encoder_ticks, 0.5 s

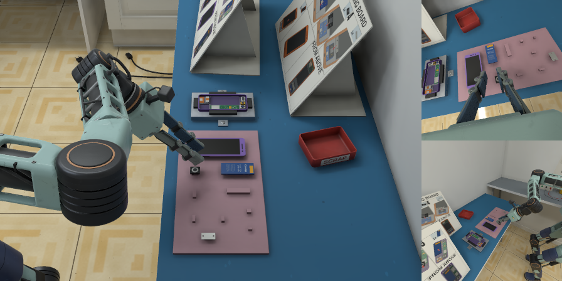R joints 29 89 77 124 -135 91 -71, 541 163 867, 64 -12 -76, -18 -98 0, 28. Torso joints 379. Camera 430 -632 1692, 13 70 -70, 98 -18 0
2381,3058,2922,3460,509,3085,1241,28,379

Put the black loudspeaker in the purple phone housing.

2398,3061,2894,3471,492,3072,1251,28,379
